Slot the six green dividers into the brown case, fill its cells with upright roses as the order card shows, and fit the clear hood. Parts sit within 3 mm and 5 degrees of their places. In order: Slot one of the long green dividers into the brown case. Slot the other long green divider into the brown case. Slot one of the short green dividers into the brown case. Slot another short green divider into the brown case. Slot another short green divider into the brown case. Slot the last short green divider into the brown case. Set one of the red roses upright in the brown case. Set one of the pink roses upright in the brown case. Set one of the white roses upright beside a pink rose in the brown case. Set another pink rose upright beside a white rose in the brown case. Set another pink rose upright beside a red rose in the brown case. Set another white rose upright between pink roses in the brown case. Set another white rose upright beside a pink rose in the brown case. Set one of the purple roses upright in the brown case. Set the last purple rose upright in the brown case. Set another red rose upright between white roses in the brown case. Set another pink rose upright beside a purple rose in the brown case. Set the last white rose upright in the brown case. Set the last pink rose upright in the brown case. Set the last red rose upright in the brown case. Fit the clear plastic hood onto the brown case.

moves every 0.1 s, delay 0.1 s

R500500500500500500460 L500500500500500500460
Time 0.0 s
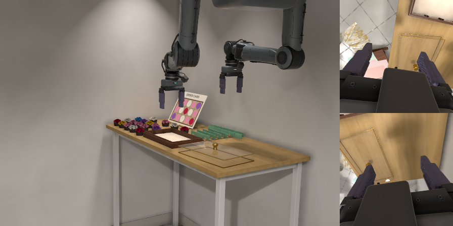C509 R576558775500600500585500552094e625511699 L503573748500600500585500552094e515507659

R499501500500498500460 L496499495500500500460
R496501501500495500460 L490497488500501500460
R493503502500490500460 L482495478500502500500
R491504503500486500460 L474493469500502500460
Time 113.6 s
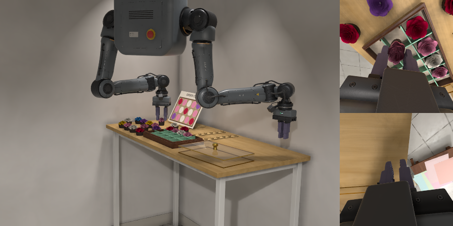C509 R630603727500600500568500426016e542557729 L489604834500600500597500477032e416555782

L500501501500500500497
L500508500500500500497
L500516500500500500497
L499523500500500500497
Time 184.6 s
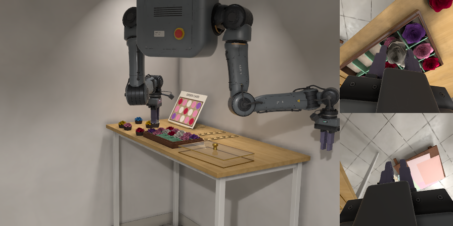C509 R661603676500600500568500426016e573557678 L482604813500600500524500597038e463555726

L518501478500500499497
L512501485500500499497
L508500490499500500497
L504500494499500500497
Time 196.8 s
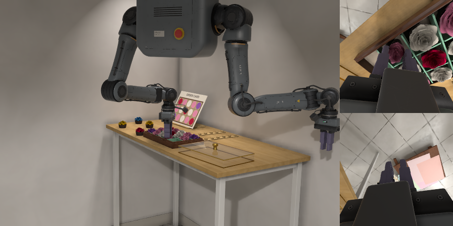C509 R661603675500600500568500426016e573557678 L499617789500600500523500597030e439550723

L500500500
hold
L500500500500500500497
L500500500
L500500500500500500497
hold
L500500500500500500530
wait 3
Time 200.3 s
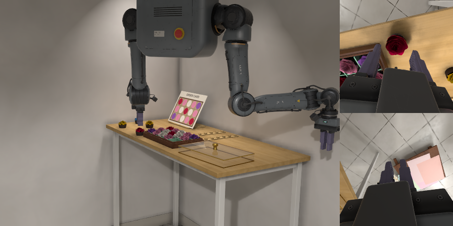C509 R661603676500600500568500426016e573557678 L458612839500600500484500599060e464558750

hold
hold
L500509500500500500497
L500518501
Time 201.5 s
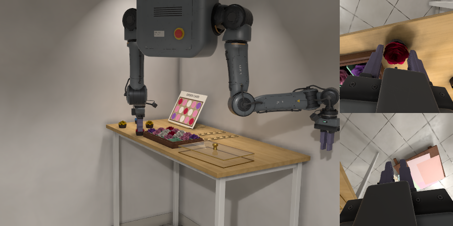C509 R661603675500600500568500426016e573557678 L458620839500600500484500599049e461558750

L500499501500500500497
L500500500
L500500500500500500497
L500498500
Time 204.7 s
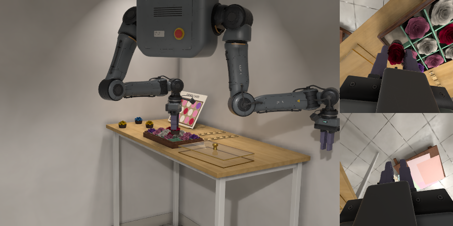C509 R661603675500600500568500426016e573557678 L507604776500600500524500597033e436549722

L500501500500500500497
L499508501500500500497
L498516501500500500497
L498523500500500500497
L500527500500500500497
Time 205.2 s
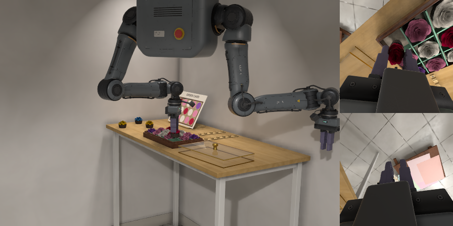C509 R661603675500600500568500426016e573557678 L507609776500600500524500597032e435549723

L500523500500500500497
L500516500500500500497
L500508500500500500497
L500502500500500500497
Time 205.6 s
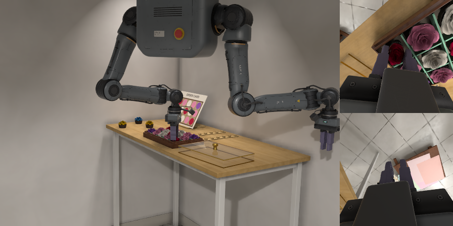C509 R661603676500600500568500426016e573557678 L506618776500600500524500597031e431550729

hold
L500500500500500500497
L500500500500500500529
hold
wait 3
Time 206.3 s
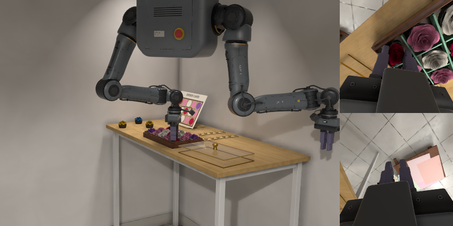C509 R661603675500600500568500426016e573557678 L506618776500600500524500597031e431550730

hold
hold
hold
L500499500500500500497
L500490500
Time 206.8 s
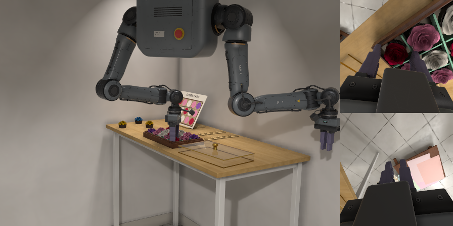C509 R661603675500600500568500426016e573557678 L506618776500600500524500597060e431550730

L502480498
L509475490
L519474481500500500497
L528483472e498505525
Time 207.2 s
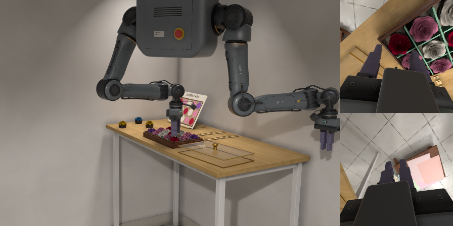C509 R661603675500600500568500426016e573557678 L509609773500600500524500597054e433550727

L534495465500500500497e500508540
L535501463e509510542
L536501462e520510536
L536501461e528510530
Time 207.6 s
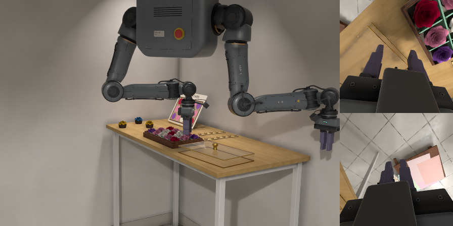C509 R661603676500600500568500426016e573557678 L524606758500600500524500597051e434553742

L536501461e535509523
L536501462e540507516
L536500463e542505509
L532500466e540503503
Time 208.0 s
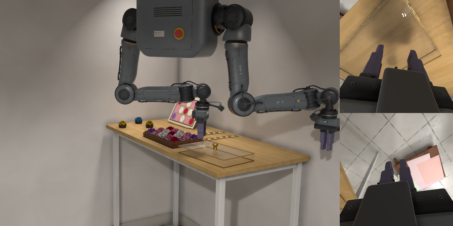C509 R661603676500600500568500426016e573557677 L540607741500600500524500597051e449557754

L527500471e535502499
L520500479e526500497
L514500485e519499497
L508500491
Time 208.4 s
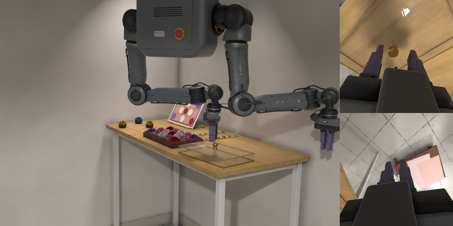C509 R661603675500600500568500426016e573557678 L552607729500600500524500597051e467558754

L505500495
hold
hold
L500500500
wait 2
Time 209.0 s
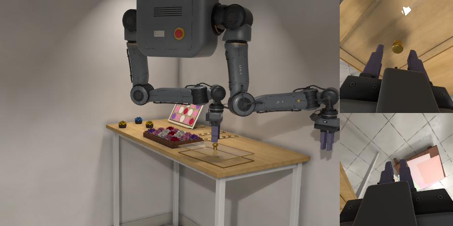C509 R661603676500600500568500426016e573557678 L553607728500600500524500597051e468558753

L500510502
L499519503500500500485
L499520502
L500517501e502500495
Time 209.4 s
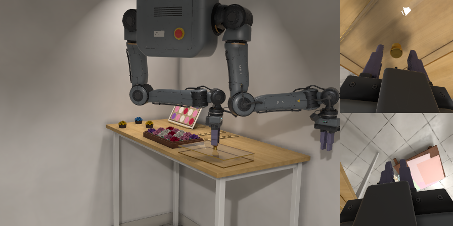C509 R661603676500600500568500426016e573557678 L553612728500600500524500597051e467558752

L501510500
hold
L500500500
L499500501501500500464
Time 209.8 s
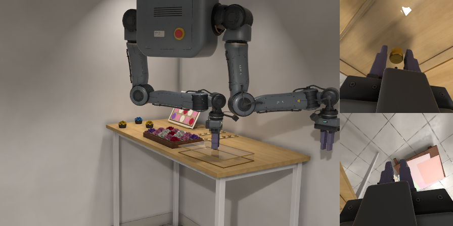C509 R661603675500600500568500426016e573557678 L553616728500600500524500597036e468558750

hold
L500500500500500500500
hold
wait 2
L500491500
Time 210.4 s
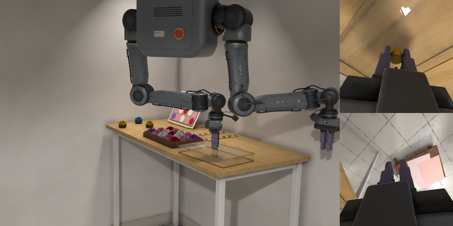C509 R661603675500600500568500426016e573557678 L553616728500600500524500597025e468558750

L500479501
L499467504
L495461510
L486472523500501500500
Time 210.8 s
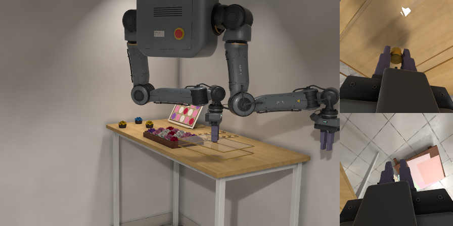C509 R661603675500600500568500426016e573557678 L553605730500600500524500597025e469558755

L478488536
L474497543500501501500
L474499544500502500500
L475500543500502500500
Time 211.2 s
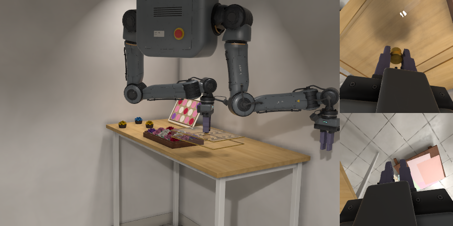C509 R661603676500600500568500426016e573557678 L543600746500600500526500597025e460557763

L474500543
L474500544501501500500
L474500544501502500500
L474500543
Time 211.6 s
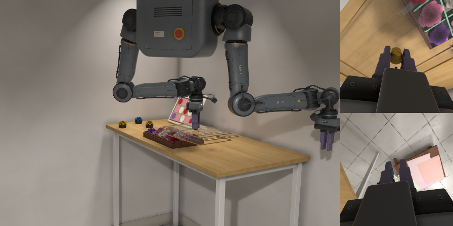C509 R661603676500600500568500426016e573557678 L531600765500600500529500596025e445555763

L475500543500501500500
L475500544500501500500
L475501544501501501500
L475501544501502501500
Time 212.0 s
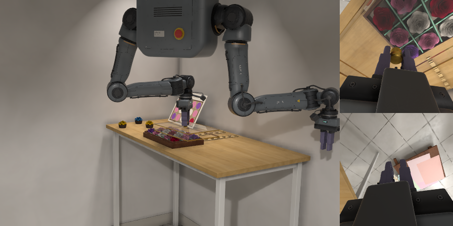C509 R661603675500600500568500426016e573557678 L519601784500600500531500595025e437554757

L475500543
L478500537500501500500
L482500531
L487500523
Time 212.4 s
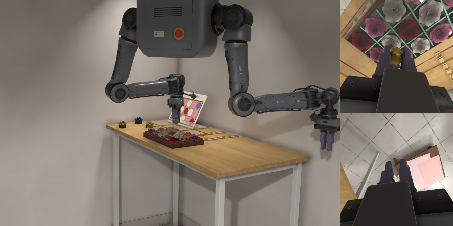C509 R661603675500600500568500426016e573557678 L508601802500600500533500594025e438555751

L491500516500500500500
L495499511
L497499506
L499500503
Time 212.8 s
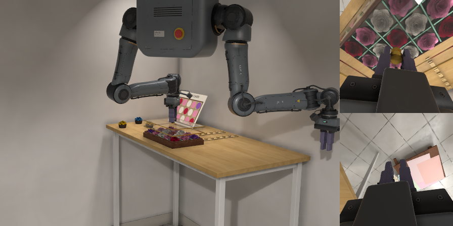C509 R661603675500600500568500426016e573557678 L504601808500600500533500594025e440555750

hold
L500499500
hold
hold
L500507500
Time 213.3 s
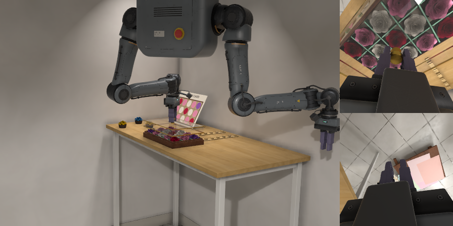C509 R661603675500600500568500426016e573557678 L504601809500600500533500594025e440555750

L500515500
L500515500
L500512500
L500509501
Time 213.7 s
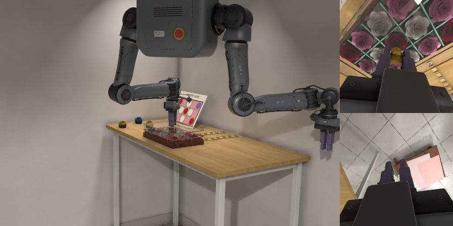C509 R661603675500600500568500426016e573557678 L504607809500600500533500594025e443556747

L500507501
L500504500
hold
hold
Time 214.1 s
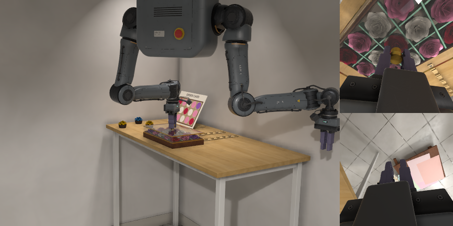C509 R661603675500600500568500426016e573557677 L504610809500600500533500594025e445556745

L500501500500500500525
hold
hold
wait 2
L500500500
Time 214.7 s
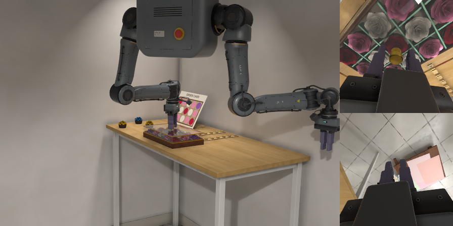C509 R661603676500600500568500426016e573557678 L504610809500600500533500594049e445556745

hold
hold
L500496500
L500488500
L499478501
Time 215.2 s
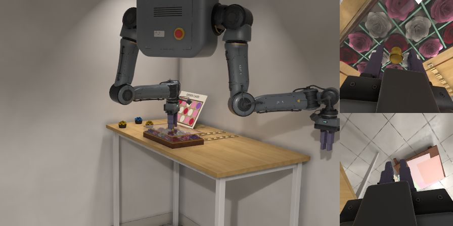C509 R661603675500600500568500426016e573557678 L504609809500600500533500594050e445556746

L497469502
L488469504
L475477509
L466485511
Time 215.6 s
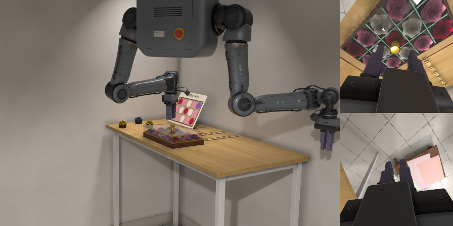C509 R661603676500600500568500426016e573557678 L500596810500600501533499594050e438555751

L463490512
L467493511
L476494509
L486497505
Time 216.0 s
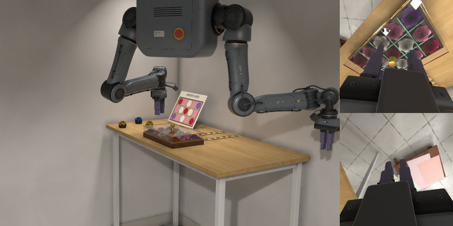C509 R661603675500600500568500426016e573557678 L485592815501600500533500594050e434554747

L494499502
hold
hold
hold
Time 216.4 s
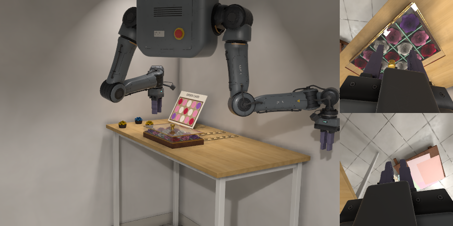C509 R661603675500600500568500426016e573557678 L483591816500600500533500594050e434553747

hold
hold
hold
hold
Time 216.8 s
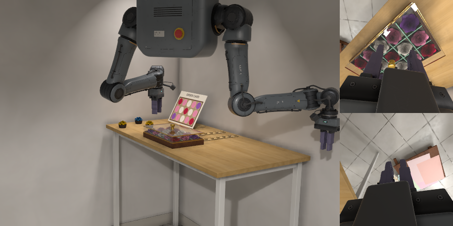C509 R661603675500600500568500426016e573557678 L483591816500600500533500594050e433553747

hold
hold
hold
hold
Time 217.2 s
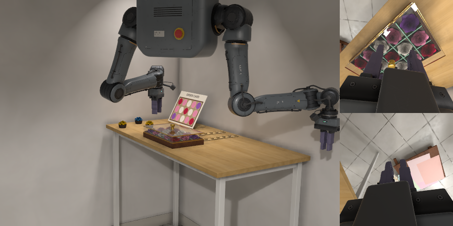C509 R661603675500600500568500426016e573557678 L483591816500600500533500594050e433553747

done
